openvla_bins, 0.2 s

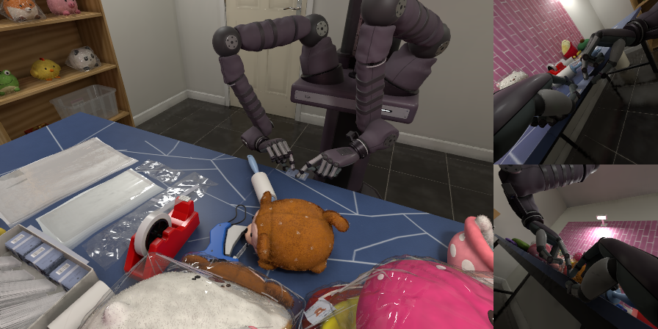R 150 14 934, 43 81 -41, 19 -52 -83, 0, tips 15 29 139, 15 53 141, 7 35 80, -9 32 70, -22 32 62. L 236 56 916, -41 81 42, 86 19 48, 0, tips 34 -88 106, 29 -117 140, 6 -32 67, -9 -29 61, -22 -30 56. Camera 559, -1 -81 -58

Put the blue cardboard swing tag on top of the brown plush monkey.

128 128 128 128 128 128 0 128 130 128 128 125 128 128 128 128 128 128 128 128 128 128 128 128 128 128 128 128 0 128 128 128 128 128 128 128 128 128 128 128 128 128 128 128
